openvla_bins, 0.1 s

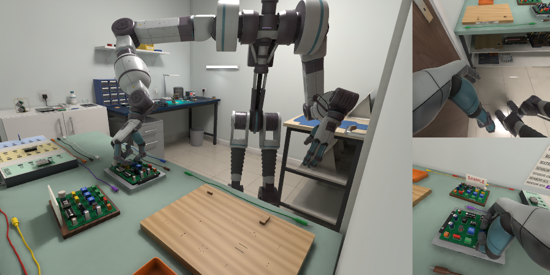R -275 98 781, 27 96 10, -71 27 -65, 3, tips 24 40 133, 27 73 136, 9 55 79. L 441 63 900, -24 70 67, 34 -59 74, 119, tips 21 14 152, 30 -130 154, 6 -130 154. Base. Camera 376, 2 -95 -31

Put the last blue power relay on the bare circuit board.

128 128 128 128 128 128 12 128 128 128 128 128 128 128 128 129 128 128 128 128 128 128 255 128 128 128 128 128 128 128 128 128 128 128 128
